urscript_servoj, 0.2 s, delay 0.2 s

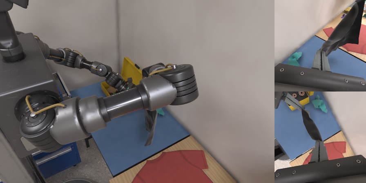R joints 105 19 -122 105 -47 -8 100, 567 -103 342, 28 20 -94, 93 -30 22, 2. L joints 43 34 -69 96 -22 -20 43, 586 69 236, 51 -66 -55, -85 -48 -21, 2. Torso joints 930. Base. Camera 88 -672 1072, 41 64 -65, 85 -52 3
servoj([1.8277, 0.3295, -2.1337, 1.8248, -0.8146, -0.1461, 1.7375]) # right
rq_move(251) # right
servoj([0.7571, 0.5998, -1.1983, 1.6731, -0.3914, -0.3446, 0.7487]) # left
rq_move(251) # left
set_torso([0.930])
set_base([0.000, 0.000, 0.0000])

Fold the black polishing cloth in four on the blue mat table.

servoj([1.7620, 0.4455, -2.1627, 1.8703, -0.6338, -0.2231, 1.5330]) # right
rq_move(255) # right
servoj([0.9372, 0.5995, -1.2616, 1.6931, -0.6989, -0.3787, 0.8890]) # left
rq_move(255) # left
set_torso([0.931])
set_base([0.000, 0.000, 0.0001])
